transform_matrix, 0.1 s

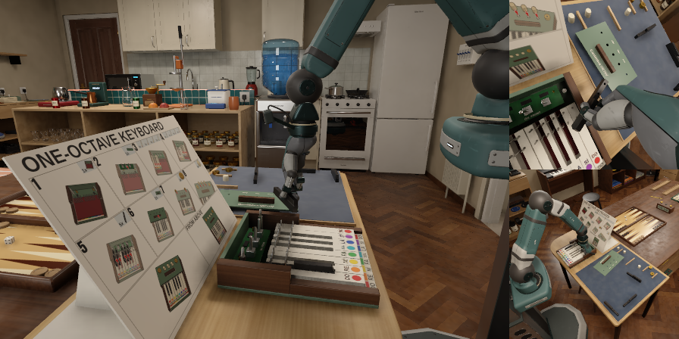R 444 209 95, -32 51 -80, 42 -68 -60, 0, tips 46 60 110, 20 46 120, 6 40 64. Base. Camera 293 827 341, 37 -89 -28, -93 -38 -1
matrix: 0.849 0.422 -0.318 0.444 0.528 -0.678 0.511 0.209 0.000 -0.602 -0.799 0.095; gripper: 0.000; thumb: 0.046 0.060 0.110; index: 0.020 0.046 0.120; middle: 0.006 0.040 0.064
base: 0.000 0.000 0.000

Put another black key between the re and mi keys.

matrix: 0.603 0.637 -0.480 0.418 0.798 -0.482 0.363 0.252 0.000 -0.602 -0.799 0.097; thumb: 0.043 0.059 0.111; index: 0.021 0.047 0.120
